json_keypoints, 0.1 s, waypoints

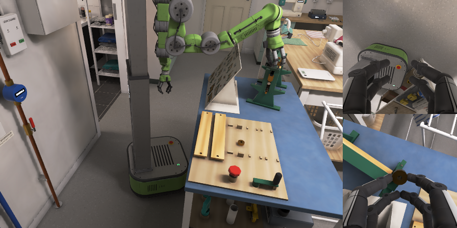R 567 -333 1121, 30 -14 -94, -11 -99 12, 23, tips 18 -19 146, 18 20 146, -18 7 142, -18 -7 142. L 135 388 604, -6 -20 -98, 98 19 -10, 40, tips 18 28 147, 18 -27 147, -18 -27 147, -18 27 147. Base. Camera -225 -1327 1574, 20 80 -56, 97 -22 3
{"right": {"points": [530.8, -316.2, 1234.5, 569.5, -312.3, 1119.0, 564.9, -354.4, 1123.9], "thumb": [18.3, -19.1, 145.9], "index": [18.4, 19.5, 146.0], "middle": [-18.4, 6.7, 141.8], "ring": [-18.4, -6.6, 141.8]}, "left": {"points": [141.7, 412.1, 721.1, 163.8, 393.8, 600.8, 105.6, 382.6, 606.6], "thumb": [18.4, 28.2, 146.8], "index": [18.4, -27.4, 146.8], "middle": [-18.4, -27.4, 146.8], "ring": [-18.4, 27.4, 146.8]}, "base": [0.0, 0.0, 0.000]}

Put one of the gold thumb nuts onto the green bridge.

{"right": {"points": [532.1, -317.9, 1234.9, 569.1, -319.3, 1119.9, 566.1, -347.1, 1122.7], "thumb": [18.3, -9.2, 142.7], "index": [18.4, 3.3, 140.4], "middle": [-18.4, 5.2, 140.3], "ring": [-18.4, -4.0, 140.7]}, "left": {"points": [141.2, 411.7, 721.3, 163.6, 393.5, 601.1, 105.8, 382.4, 606.5], "thumb": [18.4, 28.6, 146.9], "index": [18.4, -27.7, 146.9], "middle": [-18.4, -27.7, 146.9], "ring": [-18.4, 27.7, 146.9]}, "base": [0.2, 0.6, 0.000]}
